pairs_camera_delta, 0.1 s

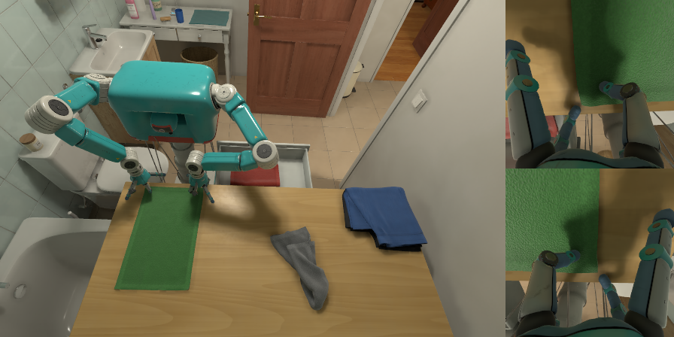R -501 90 1159, 0 60 80, -69 -58 44, 43, tips 0 -28 123, 96 0 109, 0 29 123, -96 0 109. L -251 100 1165, -9 60 79, -72 51 -47, 43, tips 0 28 124, 97 0 108, 0 -29 123, -96 0 109. Base. Camera 1881, 4 -57 -82

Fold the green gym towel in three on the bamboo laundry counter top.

R: position x=+0 y=+2 z=+1 rotation rx=-0.2 ry=+0.4 rz=-0.2 grip=-8 thumb thumb_x=+0 thumb_y=+5 thumb_z=+0 index index_x=+0 index_y=+0 index_z=+0 middle middle_x=+0 middle_y=-5 middle_z=+0 ring ring_x=+0 ring_y=+0 ring_z=+0 | L: position x=-1 y=+2 z=+1 rotation rx=-0.2 ry=-0.3 rz=+0.2 grip=-10 thumb thumb_x=+0 thumb_y=-6 thumb_z=+0 index index_x=+0 index_y=+0 index_z=+0 middle middle_x=+0 middle_y=+6 middle_z=+0 ring ring_x=+0 ring_y=+0 ring_z=+0
